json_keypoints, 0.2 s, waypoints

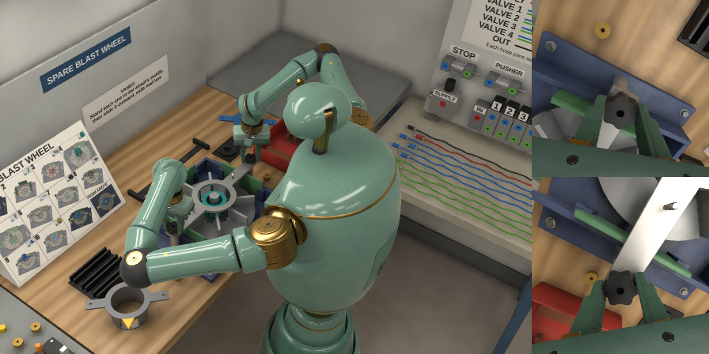R 373 -221 107, 0 1 -100, 82 58 0, 35. L 415 150 107, 0 0 -100, 99 14 0, 34. Base. Camera -317 1110 1438, 31 -66 -69, -88 -47 5
{"right": {"points": [372.5, -222.3, 226.7, 350.0, -237.4, 106.6, 395.0, -205.6, 106.9]}, "left": {"points": [414.8, 149.8, 227.3, 441.6, 153.7, 107.3, 388.3, 146.2, 107.2]}, "base": [0.0, 0.0, 0.000]}

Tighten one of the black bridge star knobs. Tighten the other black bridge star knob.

{"right": {"points": [372.4, -223.0, 226.4, 364.2, -228.0, 106.4, 380.5, -216.4, 106.5]}, "left": {"points": [415.3, 149.8, 226.8, 425.3, 151.4, 106.8, 405.5, 148.5, 106.8]}, "base": [0.2, 0.0, 0.000]}
